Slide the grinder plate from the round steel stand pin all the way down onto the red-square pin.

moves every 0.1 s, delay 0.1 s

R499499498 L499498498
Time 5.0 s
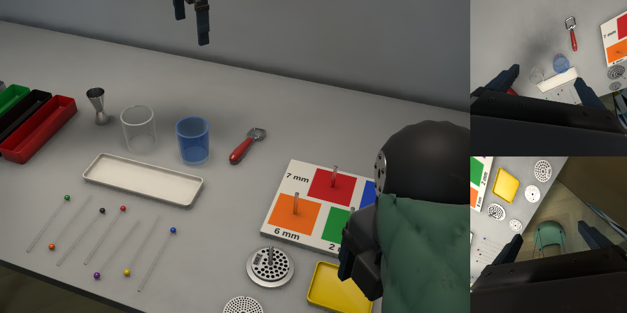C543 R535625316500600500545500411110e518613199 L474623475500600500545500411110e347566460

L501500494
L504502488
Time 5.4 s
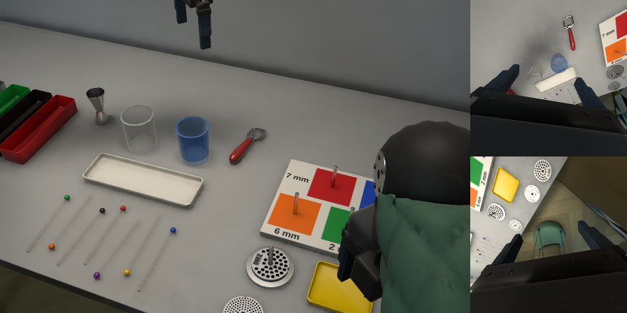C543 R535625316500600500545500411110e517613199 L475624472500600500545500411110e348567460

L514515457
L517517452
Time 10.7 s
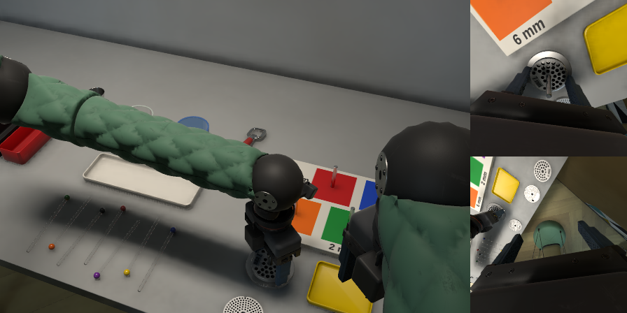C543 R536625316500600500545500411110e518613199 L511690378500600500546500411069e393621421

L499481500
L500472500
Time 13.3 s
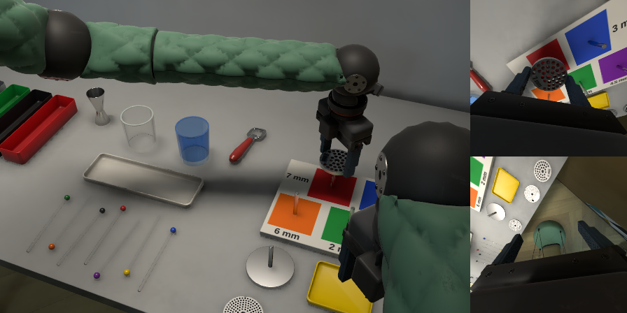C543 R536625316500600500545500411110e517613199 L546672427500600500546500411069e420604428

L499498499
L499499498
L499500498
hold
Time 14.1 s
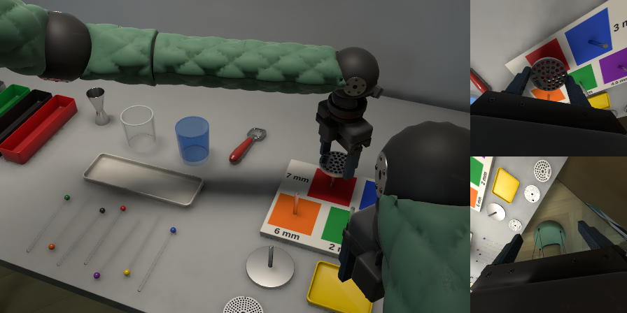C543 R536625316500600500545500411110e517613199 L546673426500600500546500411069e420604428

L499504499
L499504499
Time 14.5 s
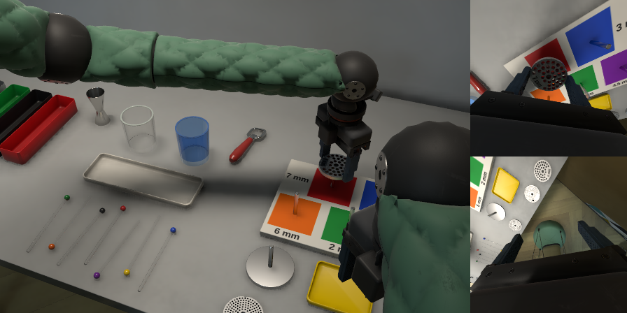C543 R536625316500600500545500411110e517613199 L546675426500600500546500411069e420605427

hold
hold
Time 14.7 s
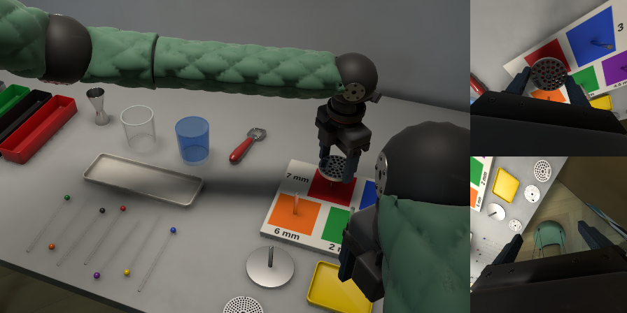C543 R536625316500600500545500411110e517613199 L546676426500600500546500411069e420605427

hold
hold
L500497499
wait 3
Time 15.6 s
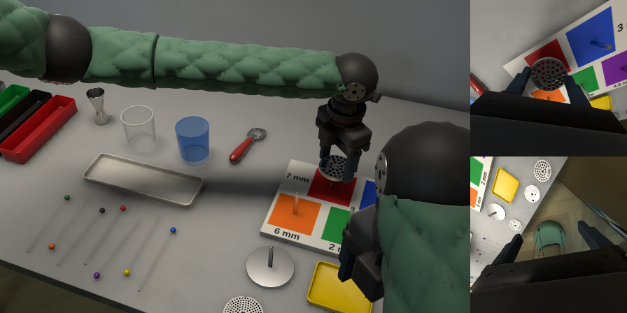C543 R536625316500600500545500411110e517613199 L546676426500600500546500411069e420605426

L499519499e511502491
L499519499
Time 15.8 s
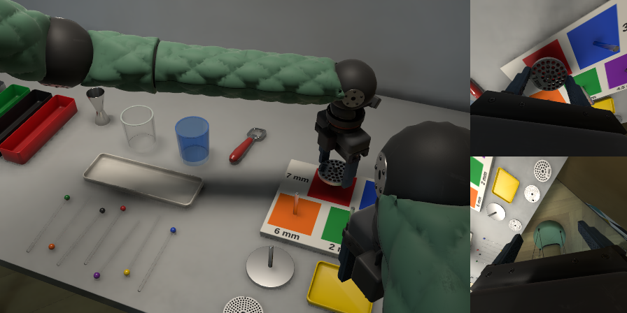C543 R536625316500600500545500411110e517613199 L546680426500600500545500411069e420606425

L499517499
L499512499
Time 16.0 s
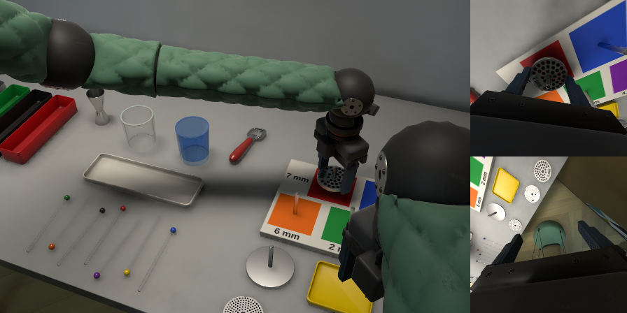C543 R536625316500600500545500411110e517613199 L546685426500600500545500411069e421607424

L499507499
hold
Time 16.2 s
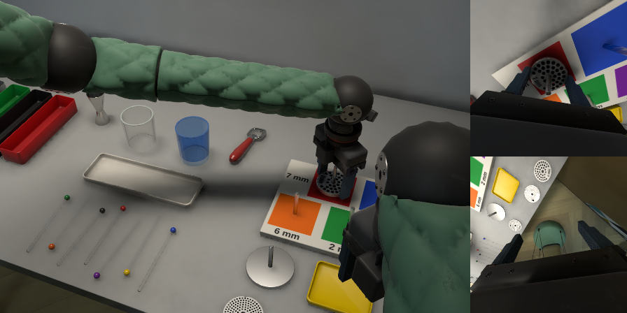C543 R536625316500600500545500411110e517613199 L546688426500600500546500411069e421608423

L499500499
hold
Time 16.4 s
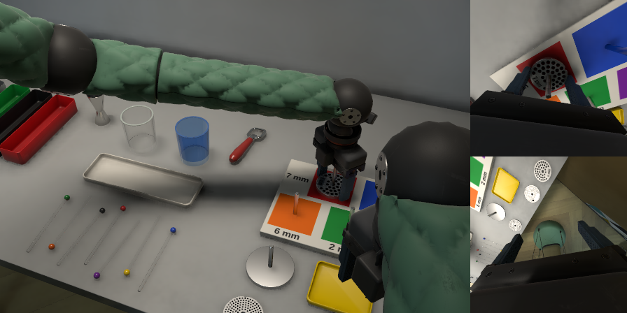C543 R536625316500600500545500411110e517613199 L546689426500600500546500411069e421608423

hold
L499499499500500500517
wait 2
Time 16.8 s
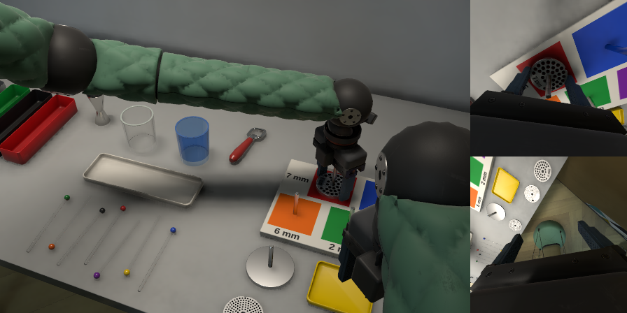C543 R536625316500600500545500411110e517613199 L546689426500600500546500411069e422608423

hold
L499495499
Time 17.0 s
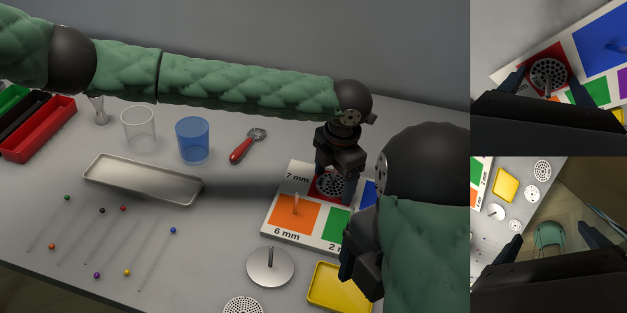C543 R536625316500600500545500411110e517613199 L546689426500600500545500411086e422608423

L499488499
L499479500
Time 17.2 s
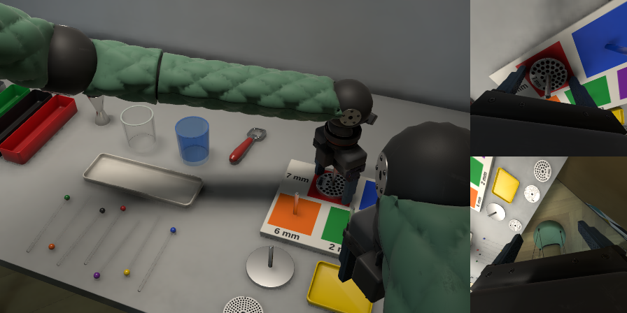C543 R536625316500600500545500411110e517613199 L546689426500600500545500411086e422608423

L499471500
L499463499500500500524
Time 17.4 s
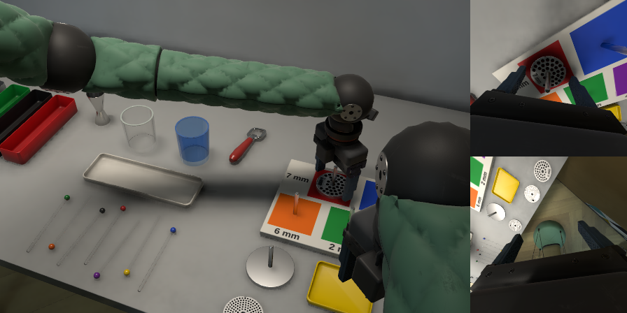C543 R536625316500600500545500411110e517613199 L546685426500600500545500411086e421607424

L498457499
L494458497
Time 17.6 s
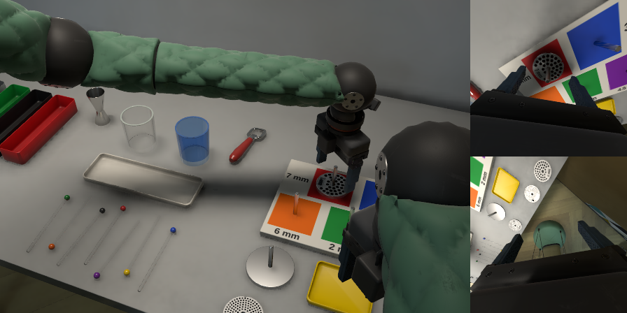C543 R536625316500600500545500411110e517613199 L546678426500600500546500411092e420606426

L487466493e495492510
L483477492
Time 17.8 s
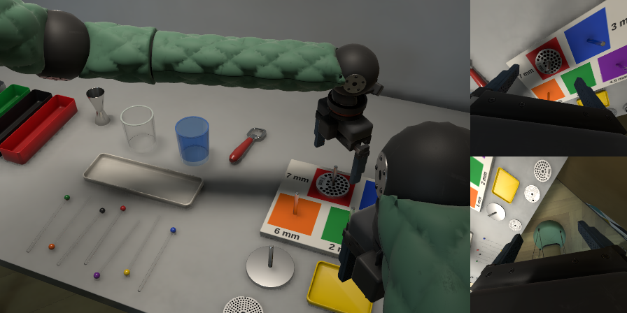C543 R536625316500600500545500411110e517613199 L546669425500600500545500411110e419604429

L484485493
L489492494
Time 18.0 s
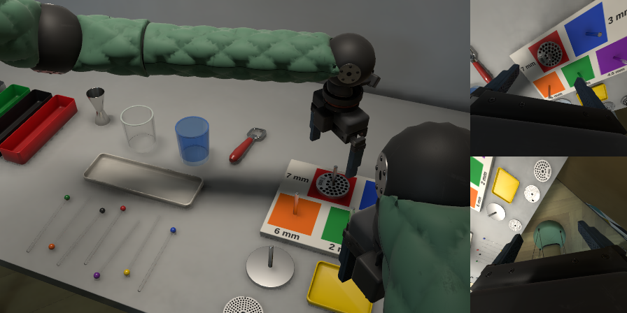C543 R536625316500600500545500411110e517613199 L542664424500600500546500411110e415602432

hold
hold
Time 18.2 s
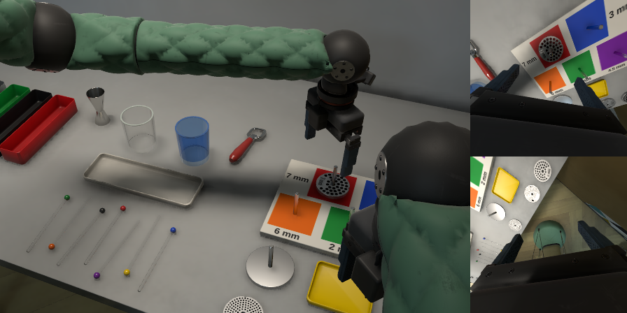C543 R535625316500600500545500411110e517613199 L540663423500600500545500411110e413603432

hold
hold
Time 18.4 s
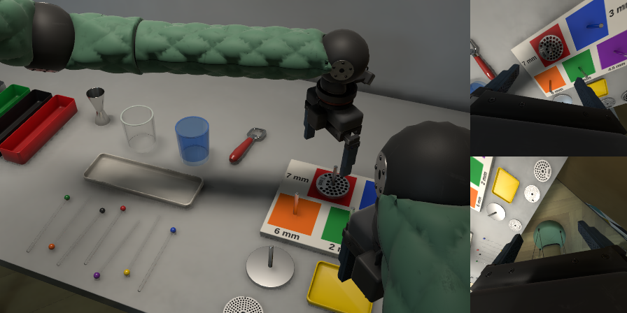C543 R536625316500600500545500411110e518613199 L540663423500600500545500411110e413603432

hold
hold
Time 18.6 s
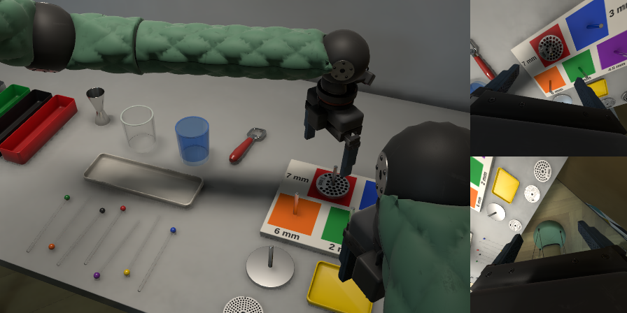C543 R536625316500600500545500411110e518613199 L540663423500600500545500411110e413603432

hold
hold
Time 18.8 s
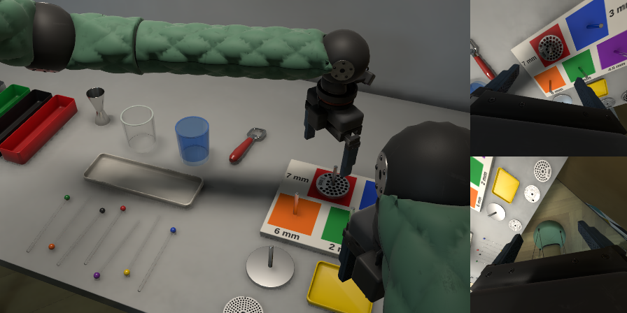C543 R536625316500600500545500411110e518613199 L540663423500600500545500411110e413603432

hold
hold
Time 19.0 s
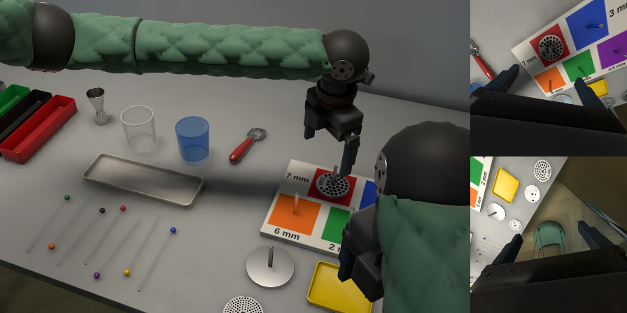C543 R535625316500600500545500411110e518613199 L540663423500600500545500411110e413603432

hold
hold
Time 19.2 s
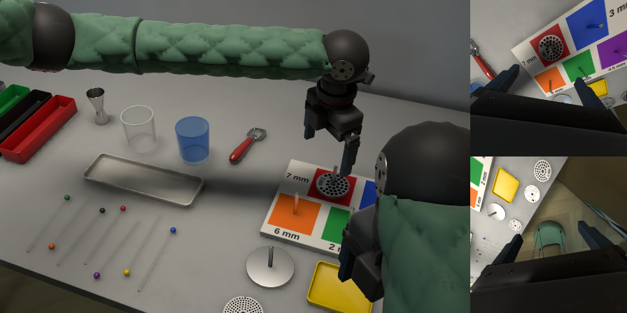C543 R536625316500600500545500411110e518613199 L540663423500600500545500411110e413603432

done
